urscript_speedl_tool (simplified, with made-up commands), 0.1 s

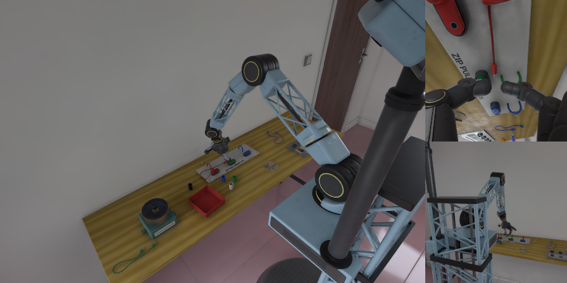R 31 996 1200, 23 95 23, -41 -12 91, 14, tips 0 -20 158, 30 125 157, 0 18 160, -30 125 157. Base. Camera 1051, -3 59 81, 100 5 0

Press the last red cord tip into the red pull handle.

speedl(in_tool([0.041, -0.012, 0.071, -0.11, -0.50, -0.09]), a=5)
rq_move(232)
set_thumb([0.000, 0.000, 0.000])
set_index([0.000, 0.000, 0.000])
set_middle([0.000, 0.000, 0.000])
set_ring([0.000, 0.000, 0.000])
set_base([0.000, 0.000, 0.00])
